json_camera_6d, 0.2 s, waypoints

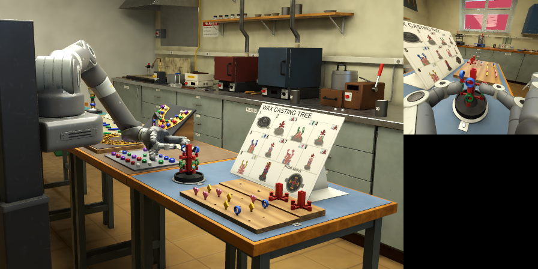R -82 43 1777, 74 20 -65, -67 11 -73, 33, tips 0 -29 158, 30 125 157, 0 27 160, -30 124 157. Base. Camera 480, 1 -98 -19
{"arm": {"position": [-0.082, 0.043, 1.777], "rotation": [0.073, -0.973, -0.218, -0.672, 0.114, -0.732], "gripper": 0.033, "thumb": [0.000, -0.029, 0.158], "index": [0.030, 0.125, 0.157], "middle": [0.000, 0.027, 0.160], "ring": [-0.030, 0.124, 0.157]}, "base": [0.000, 0.000, 0.000]}

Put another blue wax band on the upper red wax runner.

{"arm": {"position": [-0.092, 0.029, 1.783], "rotation": [0.051, -0.873, -0.486, -0.697, 0.317, -0.643], "gripper": 0.033, "thumb": [0.000, -0.029, 0.158], "index": [0.030, 0.125, 0.157], "middle": [0.000, 0.027, 0.160], "ring": [-0.030, 0.124, 0.158]}, "base": [0.000, 0.000, -0.001]}
